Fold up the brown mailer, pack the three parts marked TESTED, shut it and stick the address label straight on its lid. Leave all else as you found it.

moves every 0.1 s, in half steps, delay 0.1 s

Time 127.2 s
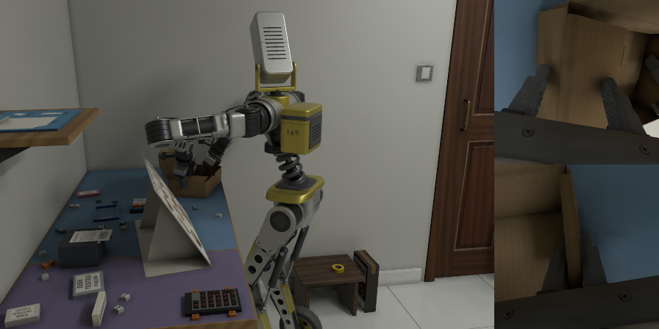C517 R443666757443581515515493599011e512585799 L433656705486587547532459586057e427581617

L482536505479488543500
L490544502493492546471
L494536489487486537500
L494518478470478527490
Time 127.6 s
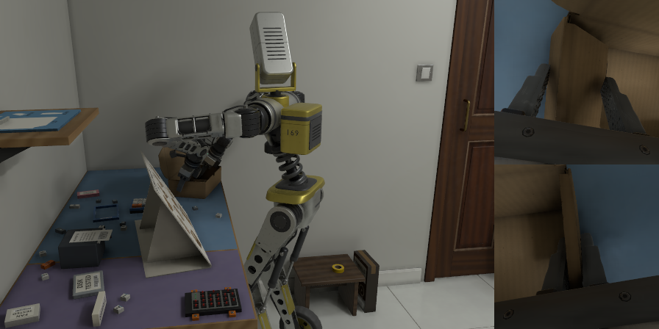C517 R443666757443581515515493599011e512586799 L430664705454583530532483593038e425588632

L498512485468478517490
L495510482474482511467e505508554
L495508485485490505500e504500531
hold
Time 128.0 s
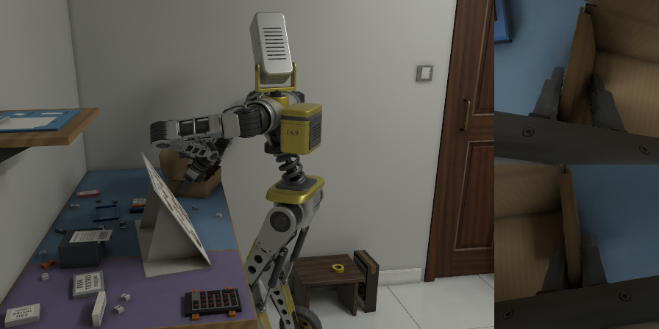C517 R443666756443581514514493599011e512585799 L430665702442581509520504598026e426590643

hold
hold
L494514495492494500500
L494524495
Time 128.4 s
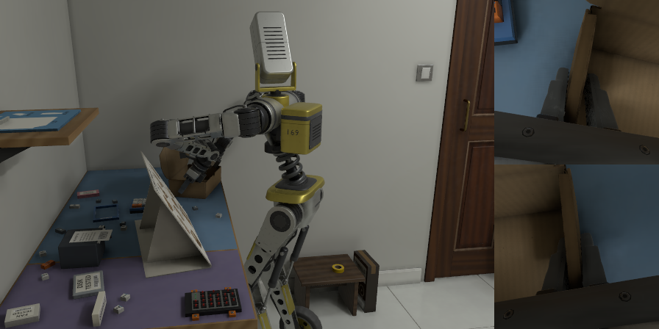C517 R443666756443581514514493599011e512585798 L430665701441580509520503598018e425590642

L496534496
L496542499
L496542499
L496538499492494500509
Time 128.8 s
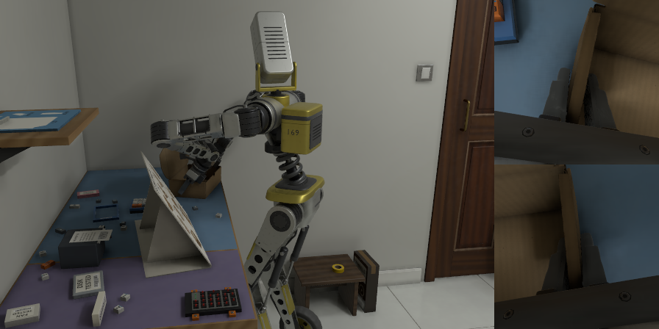C517 R443666756443581514514493599011e512585798 L430666701442581509520503598016e426591642

L494540497492494503490
L494540497492494503497
L493538499
L493538499
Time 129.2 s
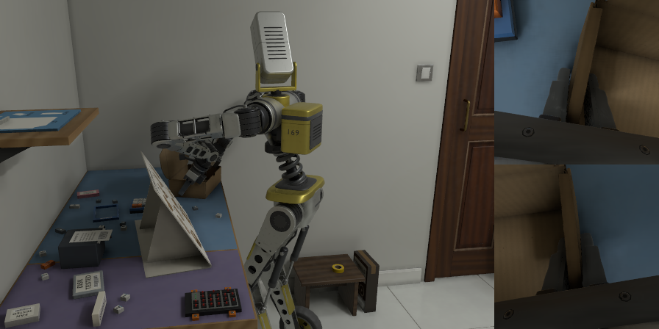C517 R443666756443581514514493599011e512585798 L430667701443582509520504598017e426591642

L493538499493494507508
L492536500495494509510
L492524500495494509507
L492510500
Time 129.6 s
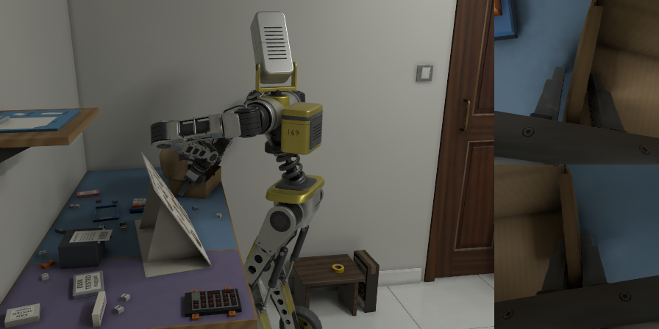C517 R443666756443581514514493599011e512585798 L430668701445583508520504598027e426591642

L490508502
L492510503
hold
hold
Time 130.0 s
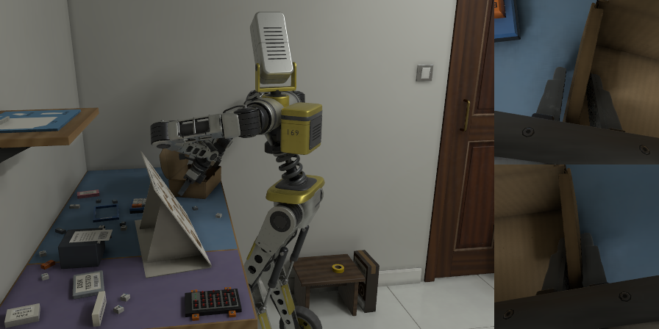C517 R443666756443581514514493599011e512585799 L430667700443582506519506598024e426591643

L494506503500498506492
L494498503499498504484
hold
hold
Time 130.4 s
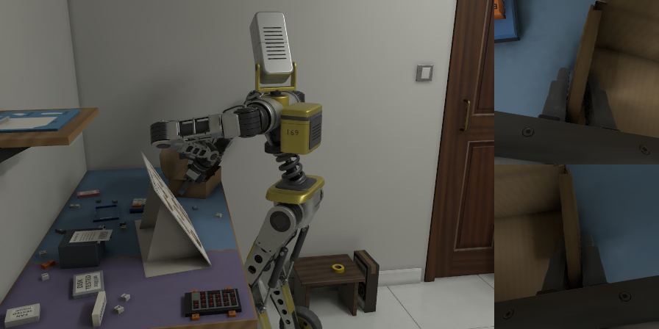C517 R443666756443581514514493599011e512585799 L430666701443582506519506598016e426591642

hold
hold
L494508503e502498518
L496518504e502504518
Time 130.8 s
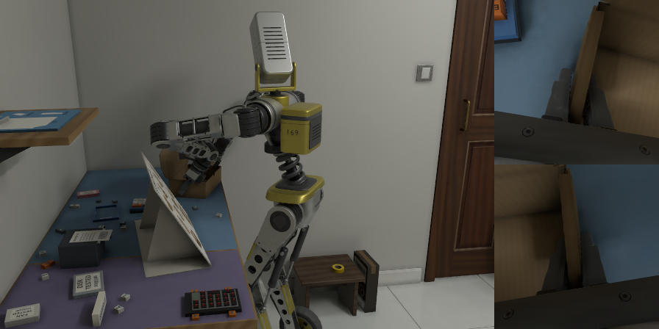C517 R443666756443581514515493599011e512585799 L430666700443582506519505598014e426591642

L496526504
R500512500 L494534503
L496536502
L494534503497498506510
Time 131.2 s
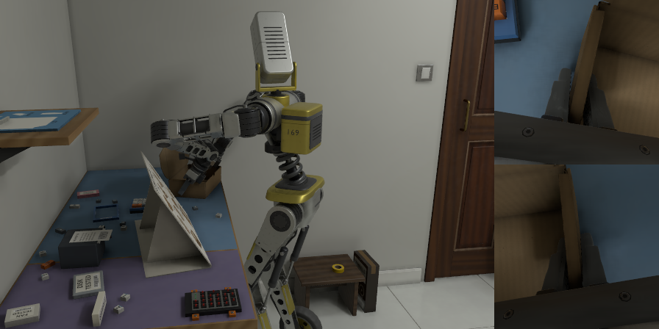C517 R443666756443581514515493599011e512585798 L430667700443582507519505598014e426590642

L494536503
L494536503
L494536503
hold
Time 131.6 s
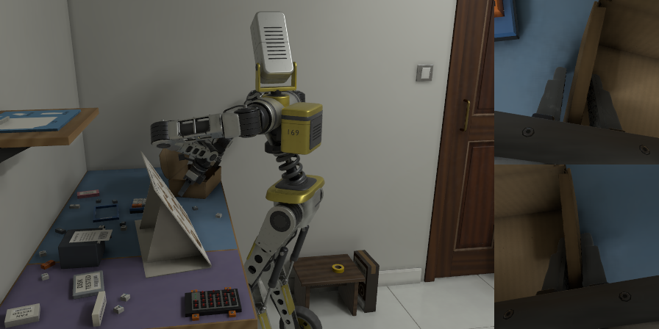C517 R443666756443581514515493599011e512585798 L430667700444583507519505598024e426591642

L493534502496496510492
L493532502496496510500
L493520502498496511506
L492510503498496511500
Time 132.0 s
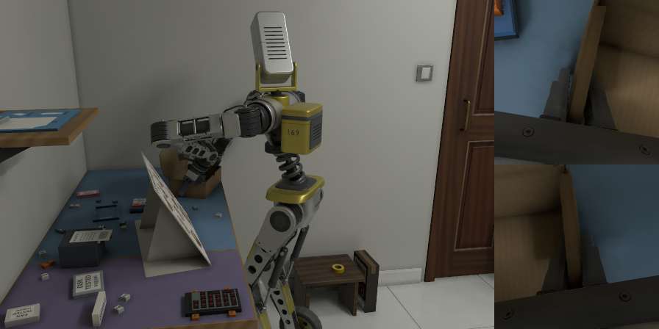C517 R443666757443581514515493599011e512585798 L430668700445583507520505598016e426591642

L492508503
hold
L494512503
hold
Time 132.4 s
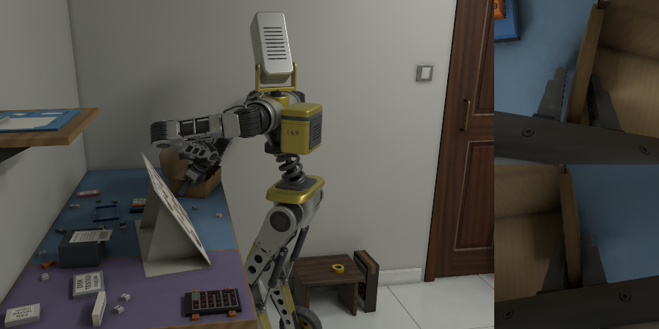C517 R443666757443581514515493599011e512585799 L430667700443582506519506598024e426591643

hold
R497506503501514501504e488508492 L496506504499498504485
R495500506501528501500 L496498504
R495498506503522503500 L496498504
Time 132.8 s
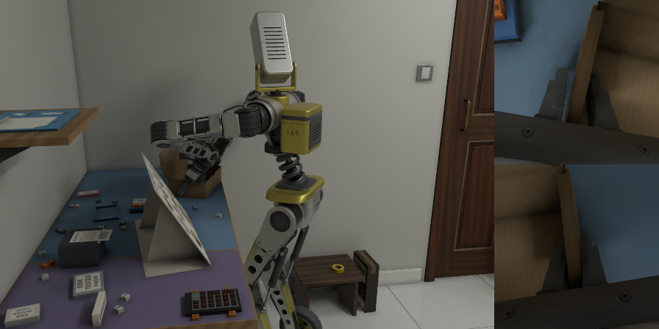C517 R443666757444581516520494598011e511586798 L430667700443582506519506598015e426590643

R497500503 L497498500
R501500493504510501500 L498500490499502504500
R506502484506512500500 L495500479497506503500
R509502481506514500500 L495502473497508503500
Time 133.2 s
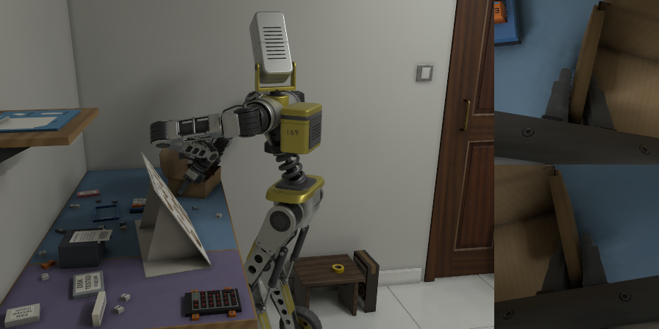C517 R443666756444581519527495596012e509587797 L429666699442581507520505598014e425590640

R509502484506514500500e474508481 L495502473497508503500
R509502484504512498500 L498502482496506502492
R509502487504512498500 L498502490
R505502491 L500502494497498503504
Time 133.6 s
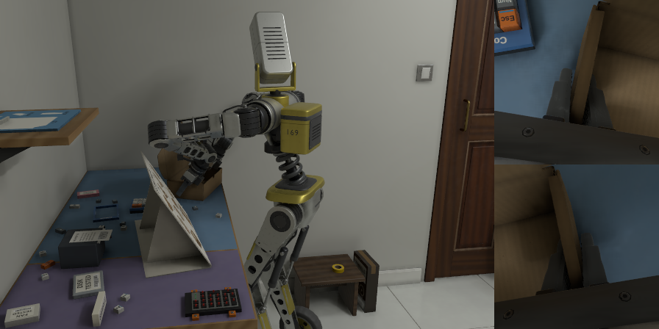C517 R445666751446581522532495595012e506589795 L428666695443581511527505596012e425588635

R503502497506506500504
L497502500494496503504
R500502500 Le499496518
hold
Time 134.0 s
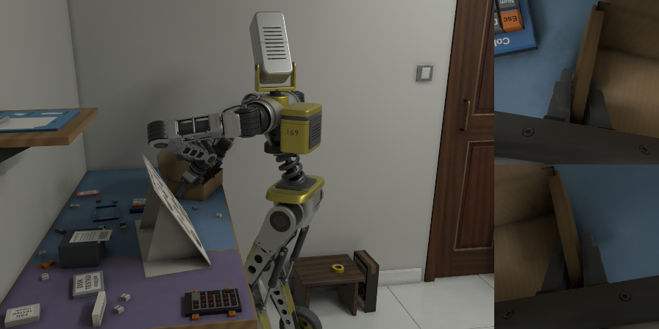C517 R446666750446581523532495594012e506589794 L429666695443581512527505596012e425588634

hold
hold
R500502500506506500514 L499502501497496503514
hold
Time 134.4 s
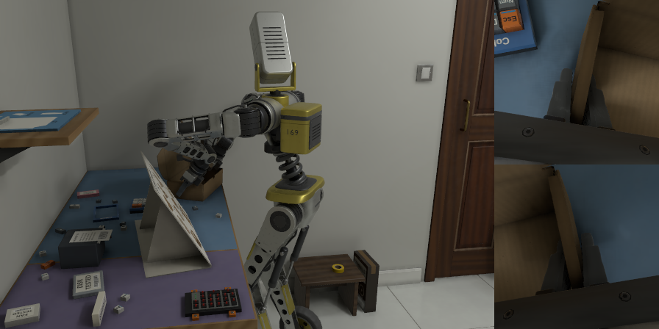C517 R446666750446581523532495594012e506589794 L429666695443581512527505596012e425588635

hold
hold
R499498501 L499498501
R500492500500502500500 L499492501499498501500
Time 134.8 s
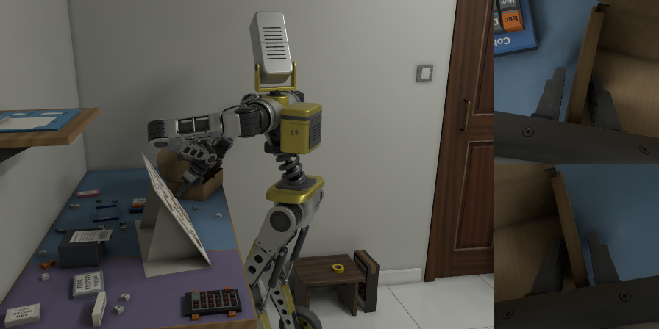C517 R446666750447581526534493594026e505589793 L429666695442581510526506596026e425588636

R504478498496500496500 L504474498498500493503
R511462497491498489500 L517450494499502480500
R520444494488496481505 L524426486500502467506
R528430490483496474500e521434519 L526408475498500458500e508428423
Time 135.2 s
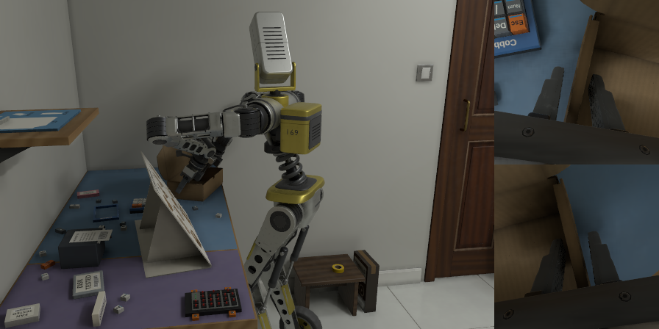C517 R447661750450583523534495594026e506586795 L430660694448585510527505596029e425584633

R535426489480496468520 L514400456498490455513e519428412
R542426487483498462500 L498398435497478456500
R542434487485498464512 L480394430493470463506
R536448490489500468500 L469388439488468475500
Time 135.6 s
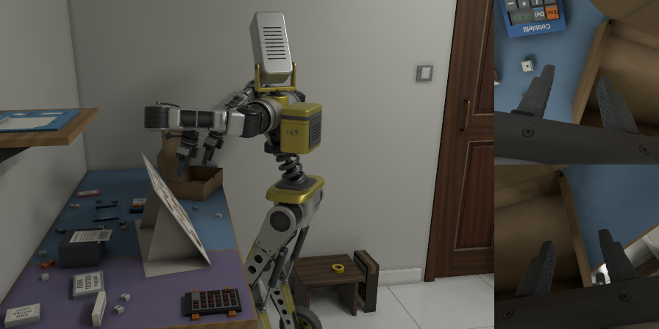C517 R455645748470595510531499595048e511572798 L433639685476597506520498598047e429569613

R525466496494500478500 L460384452485468486504
R511486497 L452384458481468494500e514452494
L440392450479466497500e512454505
R500502500499500499500 L426408442477460498500e510464504
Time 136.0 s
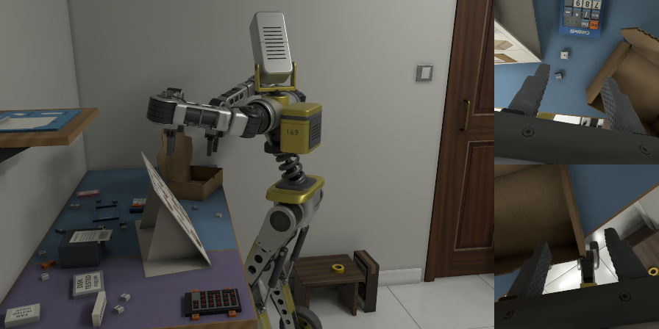C517 R460637746486599505530500595060e512568798 L423610672490599490493509599057e434558605

L412434430479458499500e513460504
L402460423477456501500e513458507
L410478427479460502503e505474513
L427490440485468502500
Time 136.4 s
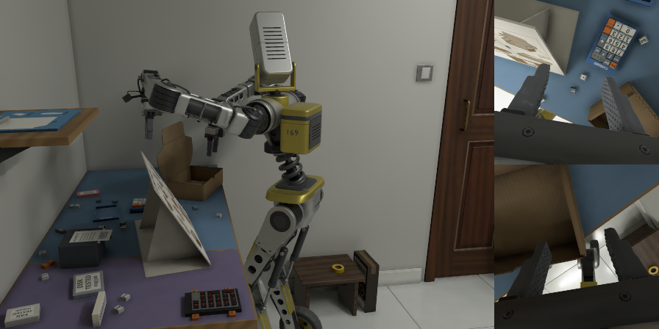C517 R460637746487599504530500595060e513568798 L404597656497596473462524590057e436551607

L452496461489480503500
L478498482
hold
L499502499
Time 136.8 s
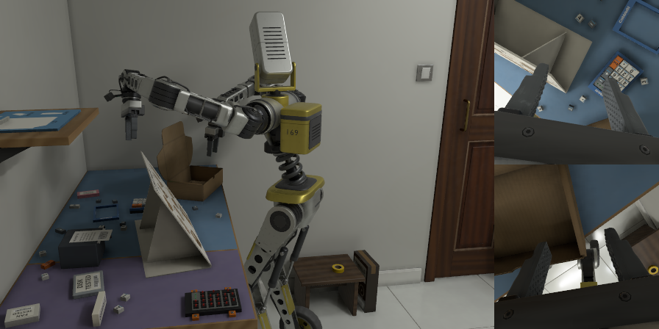C517 R460638746487599504530500595060e513568798 L396596649500594467452529583060e436551608

hold
hold
hold
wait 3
R501498499
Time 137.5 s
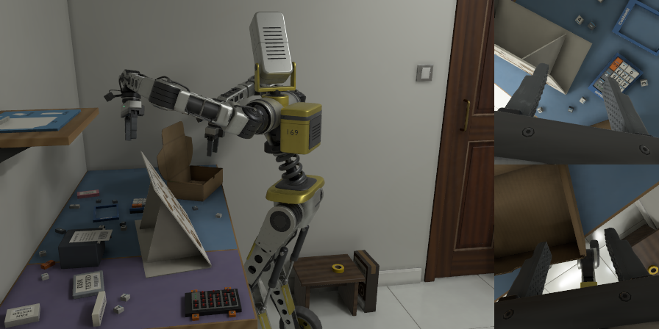C517 R460638746487599504530500595060e513568798 L396596649499594466452529583060e436551608

hold
hold
hold
L506498503503518500507
L510494504506538503519
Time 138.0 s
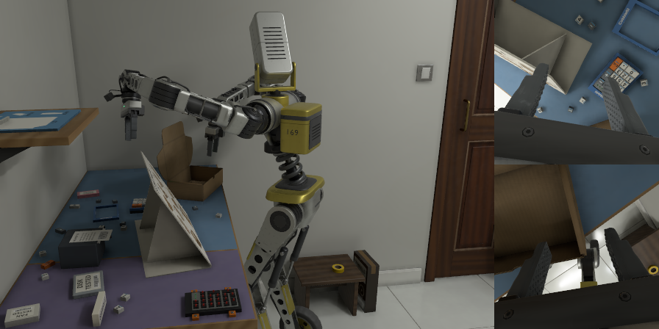C517 R461637746487599504530500595060e513568798 L396596649499594466452529583060e436551608

L514488505509556505500
L517486508513570507512e524504454
L519486512513576507500
L522486512513576507512
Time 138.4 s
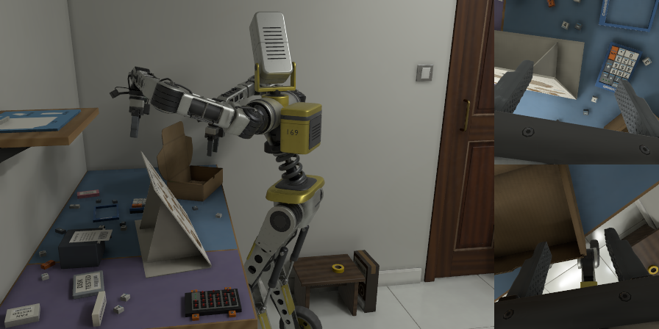C517 R461637746487599504530500595060e513568798 L399594651482596479495521598091e441553597

L523486513512576505500
L522486512512572505507
L517488511510558504500
L513492507506542503500
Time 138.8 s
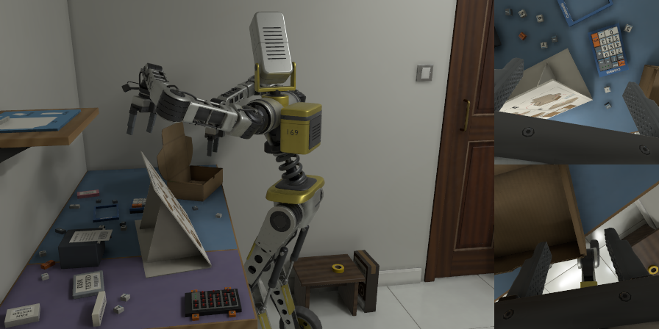C517 R461637746487599504530500595060e513568798 L404591653472596498542514589110e445557589

L507496504503522503500
hold
hold
B500500499
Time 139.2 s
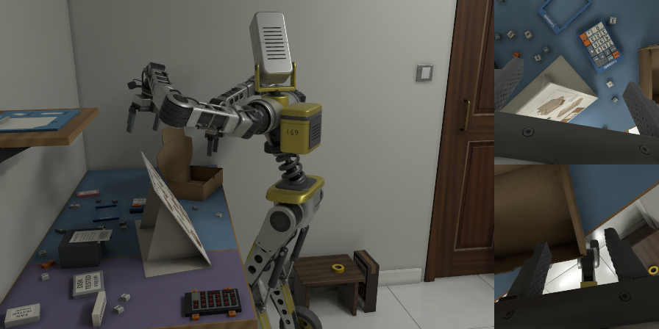C517 R461637746487599504530500595060e513568798 L405590654470595507559513580110e446560586

B501500492
B502500480
R500502503 L500502503 B503500465
B503500452
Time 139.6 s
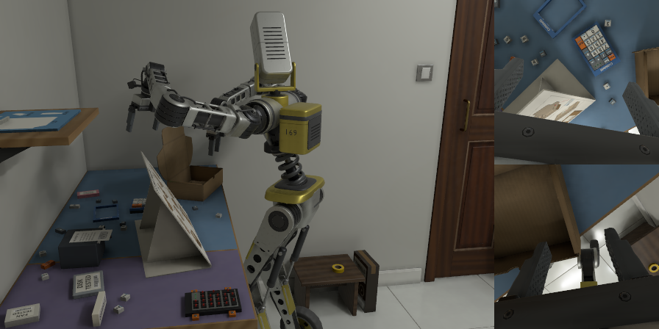C517 R464637751487599505536500593060e519568800 L403590662471595509563512576110e440560592

R501500501 L500500503 B504500442
B505500435
R501500501 L500500503500502500500 B506499430
B506499429
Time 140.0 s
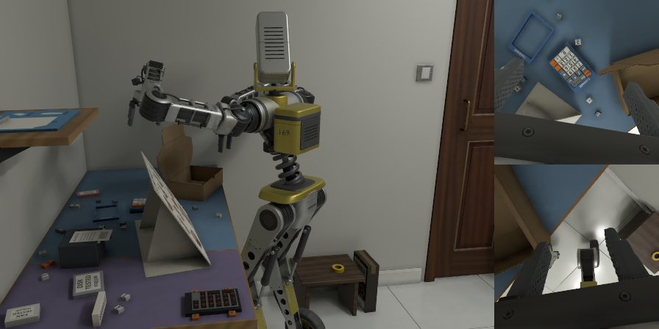C517 R476637763488599507551500586060e535568802 L401590686473595514575512564110e428559607

B506500431
B505500436
B504500444
B504500454
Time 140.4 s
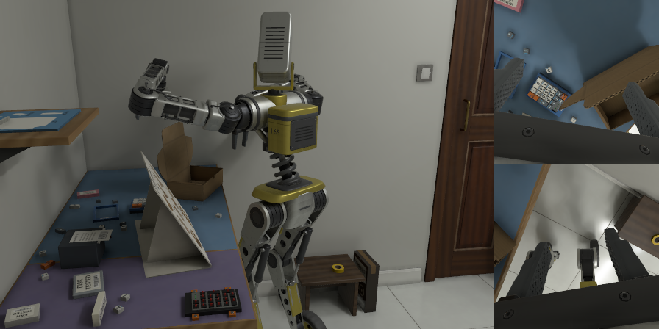C517 R492637775490599509567500574060e559568801 L403590715476595519587512547110e413559633

L500500497 B503500467
R497500500 L497500497 B501500481
hold
L500498497500498500500
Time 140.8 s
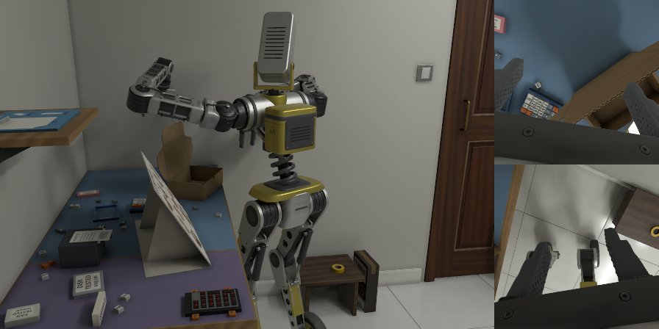C517 R500637779490599510574500568060e571568798 L406590727478595521591513539110e407560647

R499500499
hold
L500500500
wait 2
L472512498503484500494
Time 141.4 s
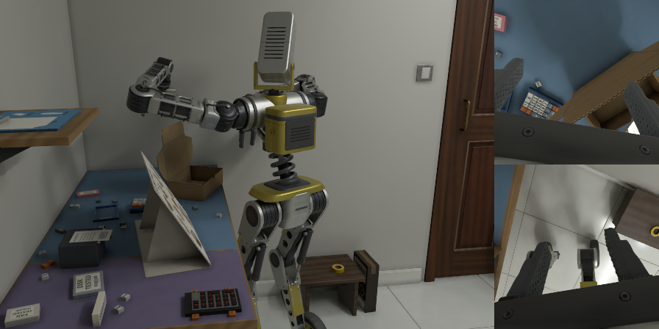C517 R499637778491599510574500568060e570568798 L406590726478595521591513540110e407560647

L438524497507466498483
L408536494510452495500
L392542493513440495490
L386550490513434498500
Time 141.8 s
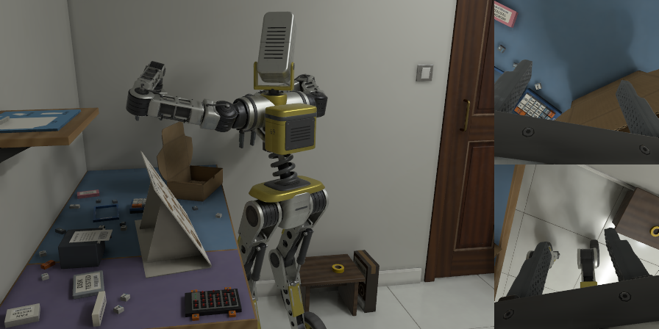C517 R499637778490599510574500568060e570568798 L394594726475595520580509560093e407563646

L391558488511434500494
L403576487509434503500e496510510
L419592485506434505497
L434604483503436508500
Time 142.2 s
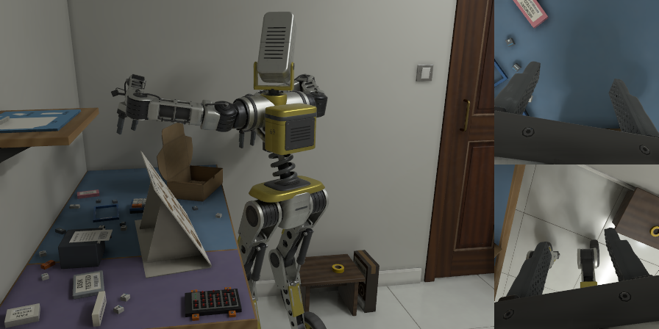C517 R499637778490599510574500568060e570568798 L370608723468594512541502591077e406566647

L444612481502436510500
L448610482502438510500
L451606482500442508496e492518553
L461588486502452507500e495514550
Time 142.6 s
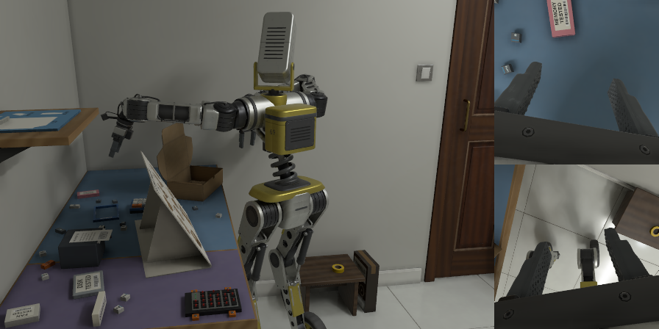C517 R499637778490599510574500568060e571568798 L357632719460591496493501600074e404571654

L473562491502466507500e496520540
L487532496500482503500e498512526
L496510499
hold
